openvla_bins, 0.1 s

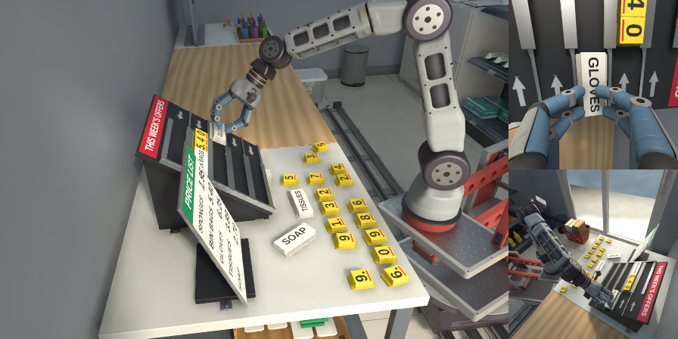R -94 -134 1109, -61 74 27, -77 -49 -41, 12, tips 18 -19 144, 18 10 142, -18 22 145, -18 -21 145. Base. Camera 629, -4 -84 -55

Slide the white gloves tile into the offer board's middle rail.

129 133 120 128 128 128 16 128 128 128 128 128 128 128 128 128 128 128 128 128 128 128
